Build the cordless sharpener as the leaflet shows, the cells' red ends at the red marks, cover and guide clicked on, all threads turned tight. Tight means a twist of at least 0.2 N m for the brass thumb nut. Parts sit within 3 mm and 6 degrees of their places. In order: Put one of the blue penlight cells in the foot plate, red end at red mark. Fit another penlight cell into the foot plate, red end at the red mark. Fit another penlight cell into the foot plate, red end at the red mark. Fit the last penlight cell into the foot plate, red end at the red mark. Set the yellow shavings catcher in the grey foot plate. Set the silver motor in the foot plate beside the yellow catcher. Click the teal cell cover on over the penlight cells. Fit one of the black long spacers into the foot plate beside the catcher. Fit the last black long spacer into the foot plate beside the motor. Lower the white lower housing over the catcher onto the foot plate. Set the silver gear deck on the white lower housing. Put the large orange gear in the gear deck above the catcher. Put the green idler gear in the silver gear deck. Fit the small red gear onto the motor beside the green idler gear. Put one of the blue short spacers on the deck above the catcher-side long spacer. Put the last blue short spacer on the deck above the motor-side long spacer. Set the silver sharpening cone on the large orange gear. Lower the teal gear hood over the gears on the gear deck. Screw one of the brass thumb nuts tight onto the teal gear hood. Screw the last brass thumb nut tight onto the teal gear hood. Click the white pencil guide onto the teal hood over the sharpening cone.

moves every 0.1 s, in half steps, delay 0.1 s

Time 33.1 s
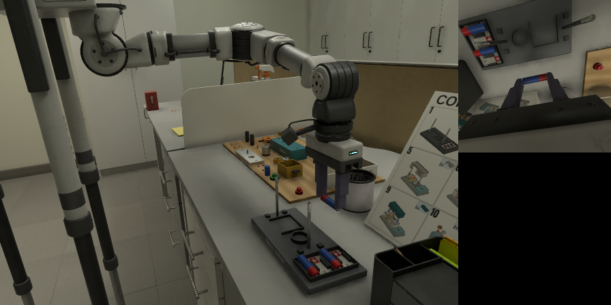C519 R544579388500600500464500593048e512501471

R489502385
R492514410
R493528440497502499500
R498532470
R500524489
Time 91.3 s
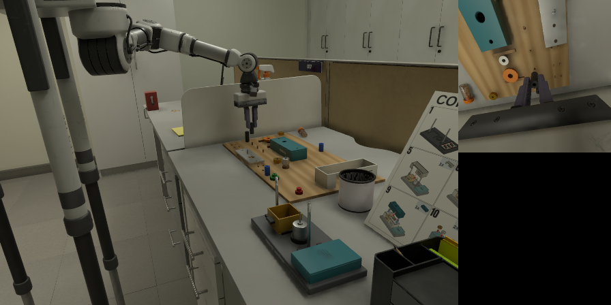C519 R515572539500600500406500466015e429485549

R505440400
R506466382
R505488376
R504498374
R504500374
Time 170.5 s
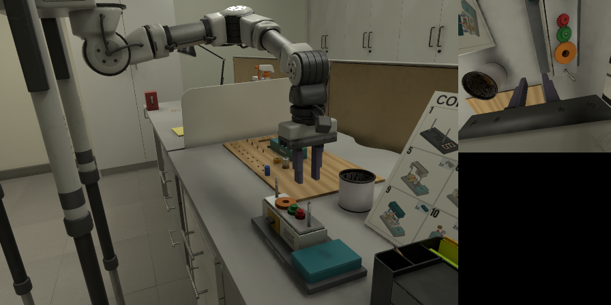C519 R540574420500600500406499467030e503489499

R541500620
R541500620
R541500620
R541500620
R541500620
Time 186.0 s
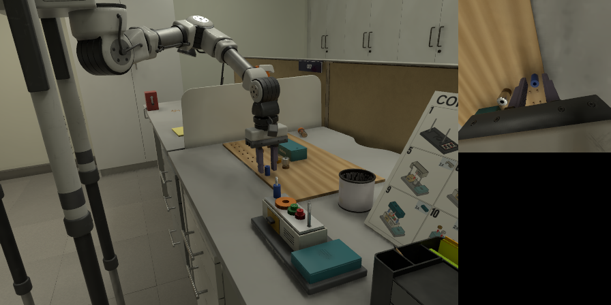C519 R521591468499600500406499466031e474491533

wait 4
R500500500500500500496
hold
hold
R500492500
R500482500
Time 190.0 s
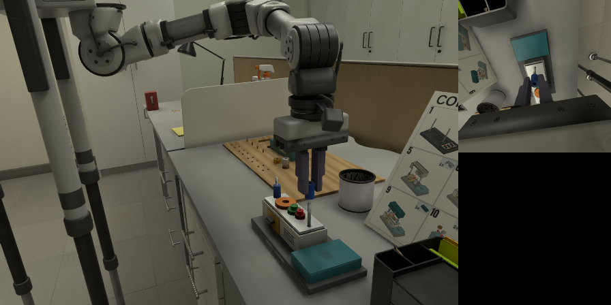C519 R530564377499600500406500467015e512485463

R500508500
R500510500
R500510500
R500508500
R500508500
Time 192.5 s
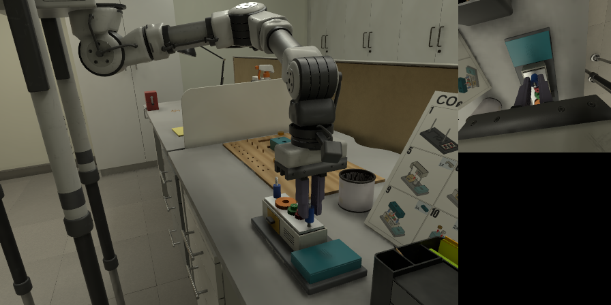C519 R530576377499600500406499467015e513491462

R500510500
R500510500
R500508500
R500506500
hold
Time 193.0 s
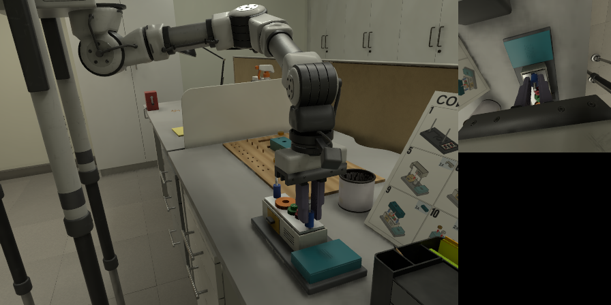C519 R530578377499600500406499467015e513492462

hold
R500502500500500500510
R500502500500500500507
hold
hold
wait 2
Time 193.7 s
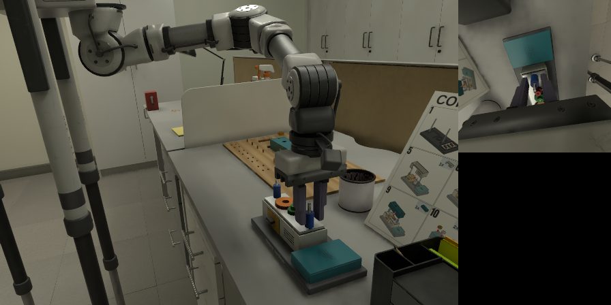C519 R530578377499600500406499467022e513493462

R500498500
R500490500
R500480500
R501456502
R500434504
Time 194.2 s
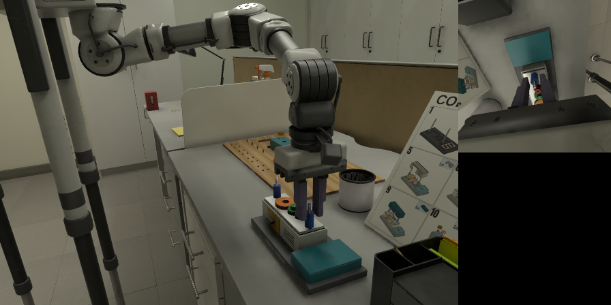C519 R530573377499600499406499467022e512490463

R502428519
R501438539
R504462570
R506484595500500500513
R508496614
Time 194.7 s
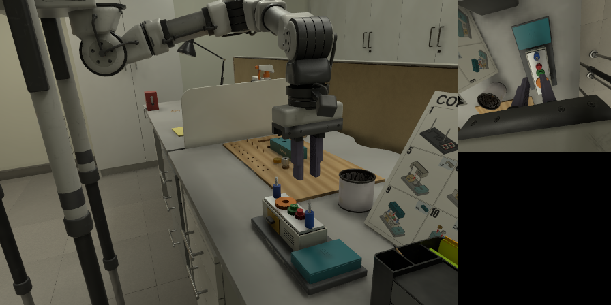C519 R531560391500600499406499467022e509482477

R507500621
R507502626
R508500625
R508500625
R508500623
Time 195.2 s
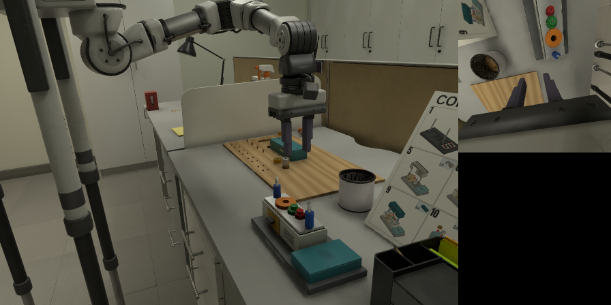C519 R533560423500600499406499467035e498479505

R508502623
R508504625
R507518626
R506536624
R507560621
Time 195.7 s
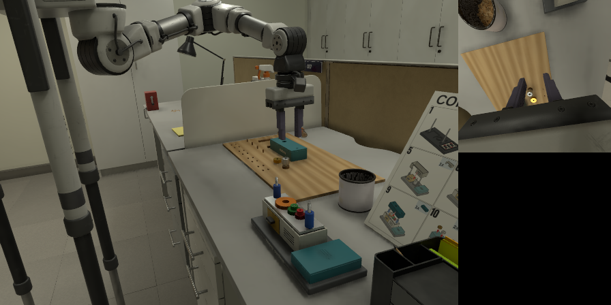C519 R535564457499600499406499467035e481480526

R509574616
R505578598
R506568574
R503546542502500499500
R501526517
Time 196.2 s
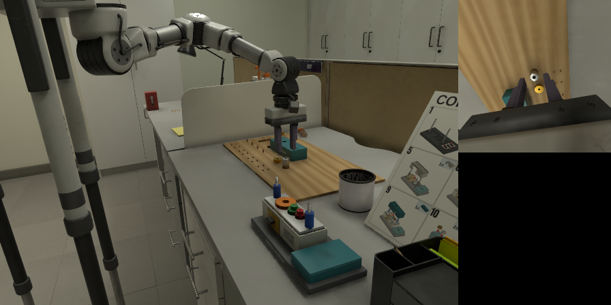C519 R536582479499600499406499467035e472489534

hold
R500502500
hold
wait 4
R500506500
R500512500
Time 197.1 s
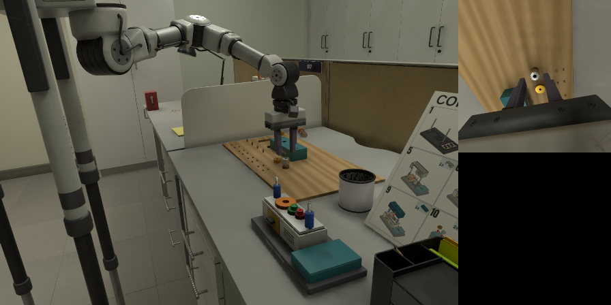C519 R536584480500600499406499467035e473490534

R500524500
R500532500
R500530500
R500518500
R500508500
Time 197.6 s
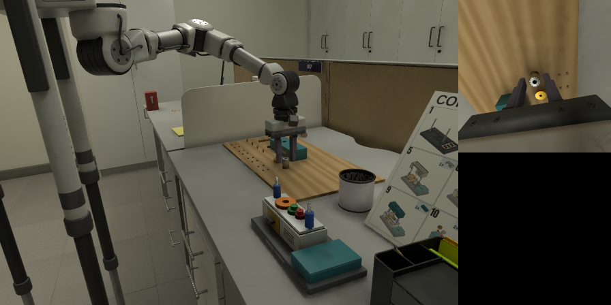C519 R536590480499600499406499467035e474494534

hold
hold
R500500500500500500482
hold
hold
hold
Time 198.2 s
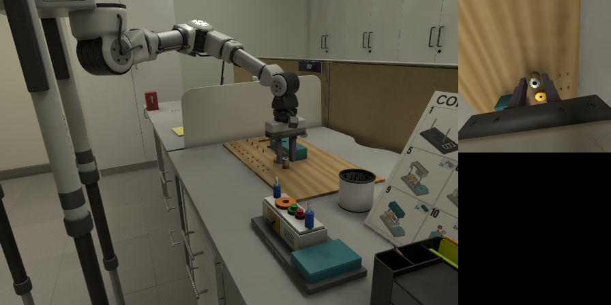C519 R536590480500600499406499467022e474494534

hold
hold
R500500500500500500495
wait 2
R500492500
R500480500
R500452500
R498428496
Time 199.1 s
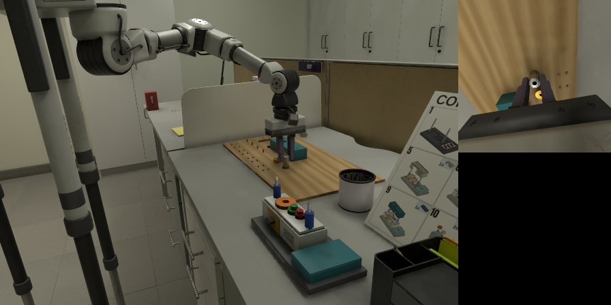C519 R536585480500600499406500467021e473491534

R497412482501500502500
R494406461
R489410430
R484424402
R480450384
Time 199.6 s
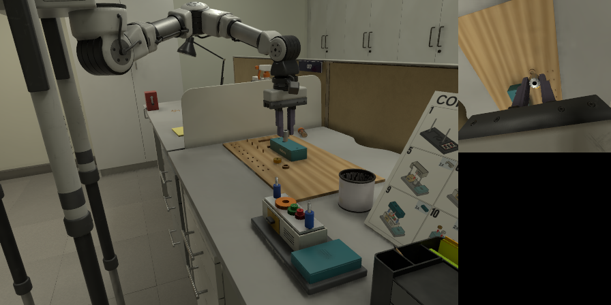C519 R534562466499600500406499467021e475478530

R482474377
R481492375500500500500
R481498375
R479500376
R480500378
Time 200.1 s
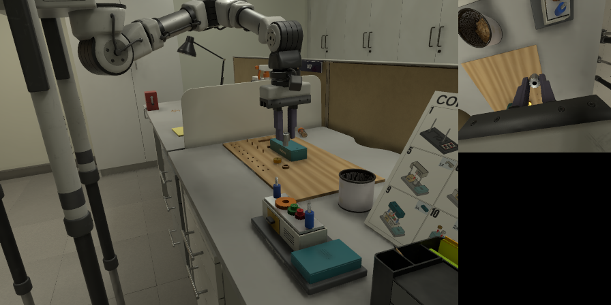C519 R529559433499600501406499467021e492476512

R482500377
R480504378
R481516386
R483532401
R489548430
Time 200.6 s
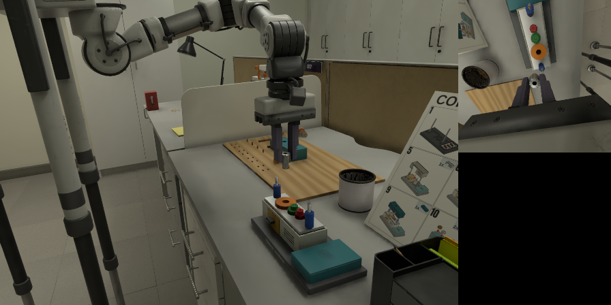C519 R524562403499600501406499467021e506479487

R495556459
R497544484
R500526496
R500510500
hold
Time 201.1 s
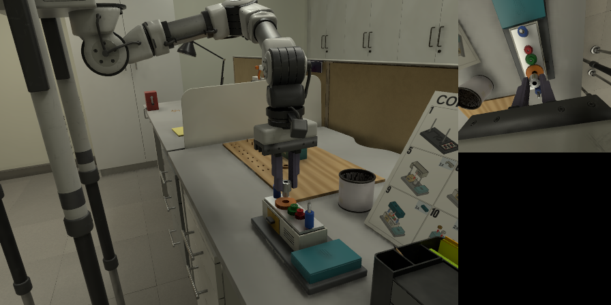C519 R523572397499600500406499467021e509484482

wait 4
R500500500
hold
hold
R500502500
R500506500
R500508500
R500508500
R500508500
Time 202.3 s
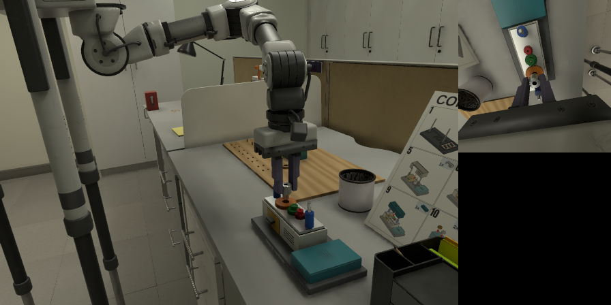C519 R523573397499600500406499467021e509485481

R500508500
R500508500
R498508501
R498508501
R500508500
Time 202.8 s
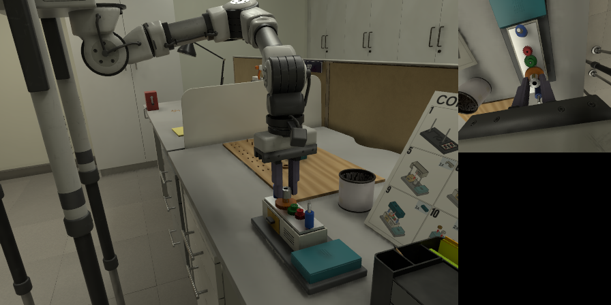C519 R523576397499600500406499467021e509486481

R502508499
R500508500
R500508500
R500508500
R500506500
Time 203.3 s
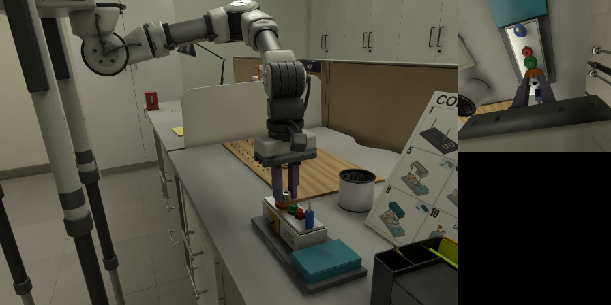C519 R523578397499600500406499467021e510488481

hold
hold
R500502500500500500510
R500502500500500500506
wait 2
R500498500
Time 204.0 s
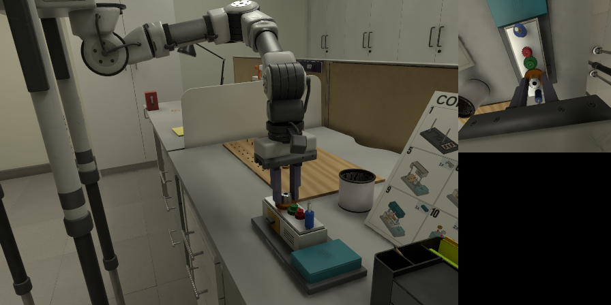C519 R523578397499600500406499467027e510488481

R500488500
R501476502
R501454502
R501438506
R504448524
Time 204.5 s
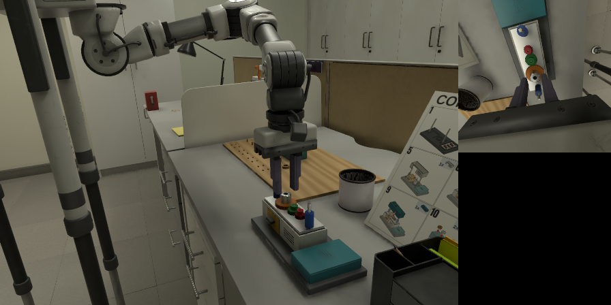C519 R523569398499600500406499467027e508483483

R508470549
R516488582
R519496609500500500540
R522500626500500500540
R522500630500500500540
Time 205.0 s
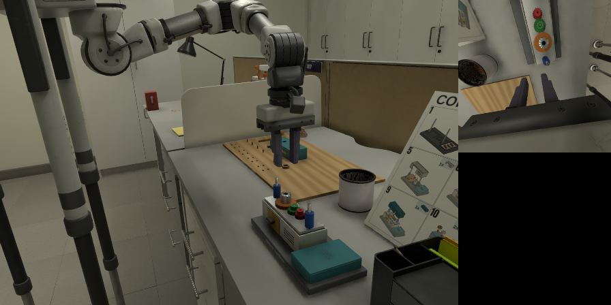C519 R527565420499600500406499467029e499479502

R524502631500500500540
R523502629500500500530
R523500629
R522500630
R522500632
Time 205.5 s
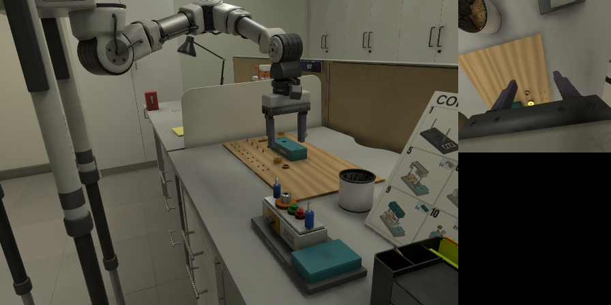C519 R533565455500600499406499467074e482478525

R523500629
R523502629
R523508629
R523524629
R523544628
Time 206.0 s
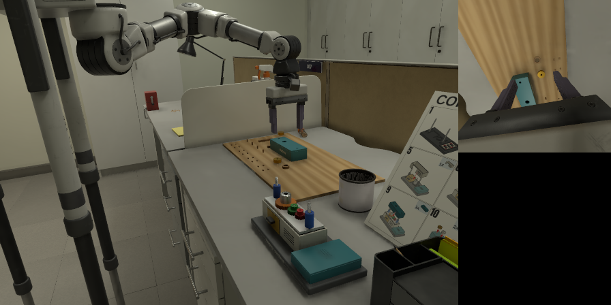C519 R539567490500600499406499467074e466481537

R520562616
R518568597
R511552565502498499500
R505530533
R503512512502500499500
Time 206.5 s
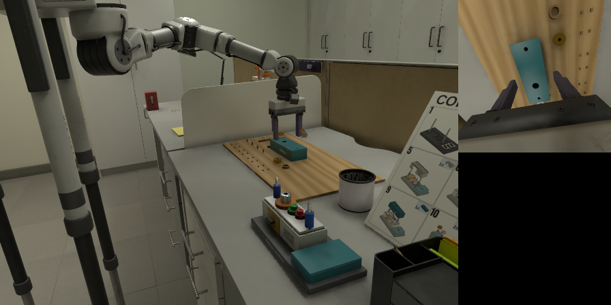C519 R543581512500600499406499466074e463491540

hold
hold
hold
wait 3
R500504500
R502512499
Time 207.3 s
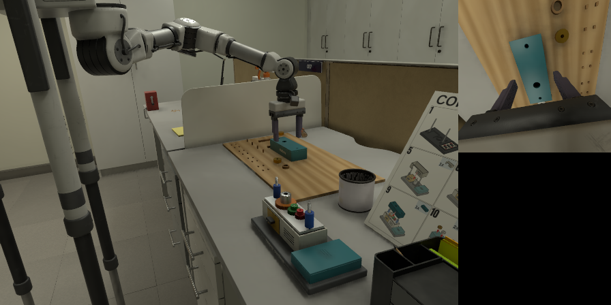C519 R543582512500600500406500466074e463491540

R502526499
R500536500
R500530500
R500520500
hold
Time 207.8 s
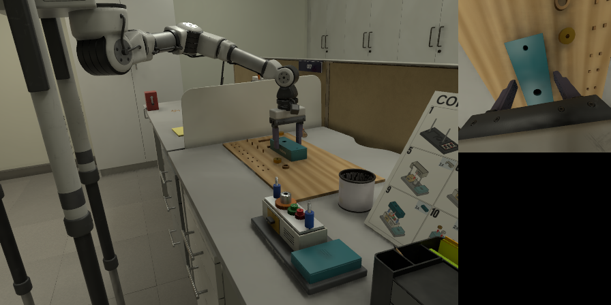C519 R543589512500600500406500466074e465495540

R500502500
R500500500500500500479
hold
hold
hold
hold
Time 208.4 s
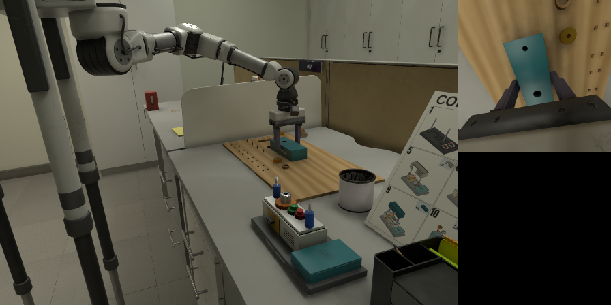C519 R543589512500600500406500466058e465495540

hold
hold
R500500500500500500494
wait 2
R500490500
R500476500
R498448496
R497424488
R496406465
